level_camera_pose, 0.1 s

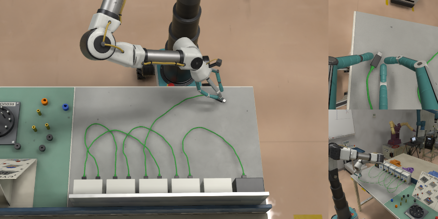R 297 1702 832, 53 81 -24, -42 0 -91, 19, tips 0 -31 200, 8 4 199, -7 5 200. Base. Camera 1753, 4 91 41, 100 -4 0
R574926458553581476458500409019t500500500i500500500m500500500 B500500500

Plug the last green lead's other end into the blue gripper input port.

R574928458553581475457500410019t500500499
